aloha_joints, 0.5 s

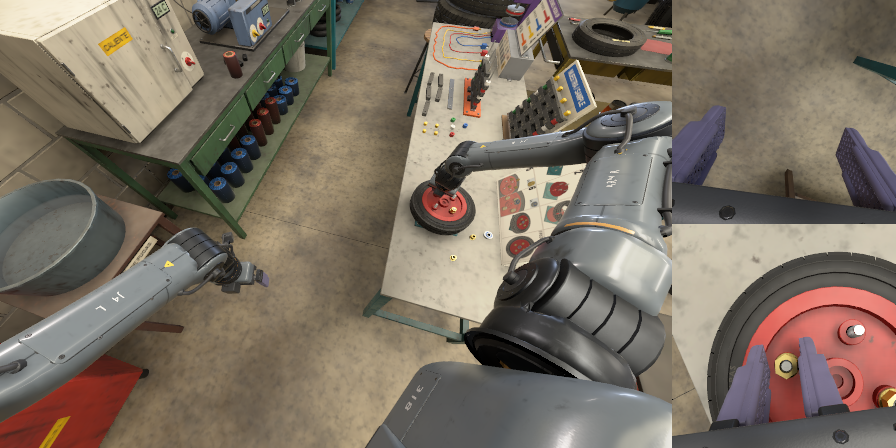R joints 0 96 -45 95 -41 -27 -7, 283 -719 101, 8 -49 -87, -99 -17 0, 27. L joints 103 2 -130 85 -49 17 -50, 501 16 160, 0 -4 -100, -71 -71 3, 94. Torso joints 504. Base. Camera 205 -46 818, 33 -34 -88, -72 -69 0
[1.804, 0.038, -2.276, 1.485, -0.853, 0.291, -0.881, 1.00, 0.000, 1.679, -0.792, 1.661, -0.718, -0.479, -0.117, 0.29, 0.504, 0.000, 0.000, 0.000]

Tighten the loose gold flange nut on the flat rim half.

[1.804, 0.038, -2.276, 1.485, -0.853, 0.291, -0.881, 1.00, -0.061, 1.756, -0.816, 1.525, -0.554, 0.053, -0.702, 0.29, 0.504, 0.000, 0.000, 0.000]
